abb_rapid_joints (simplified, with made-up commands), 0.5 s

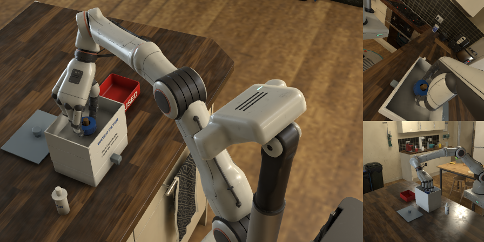R joints 14 38 64 -10 121 -163, 643 -40 156, 0 0 -100, -27 96 0, 32, tips 20 30 176, 21 102 178, 9 64 89, -14 61 79, -31 59 72. Torso joints 528. Base. Camera -265 636 1279, 44 -55 -71, -78 -63 0
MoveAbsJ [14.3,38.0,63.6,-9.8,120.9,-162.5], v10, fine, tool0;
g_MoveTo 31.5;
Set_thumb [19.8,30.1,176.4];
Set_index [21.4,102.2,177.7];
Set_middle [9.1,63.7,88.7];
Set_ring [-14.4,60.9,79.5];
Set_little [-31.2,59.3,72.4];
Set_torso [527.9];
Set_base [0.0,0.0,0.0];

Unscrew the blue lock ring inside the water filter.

MoveAbsJ [16.9,27.6,79.8,8.6,94.9,-133.1], v150, fine, tool0;
g_MoveTo 37.6;
Set_thumb [20.2,26.5,176.4];
Set_index [22.6,106.5,177.8];
Set_middle [9.1,63.7,88.6];
Set_ring [-14.8,61.0,79.2];
Set_little [-30.5,59.0,72.8];
Set_base [-0.1,0.0,0.0];
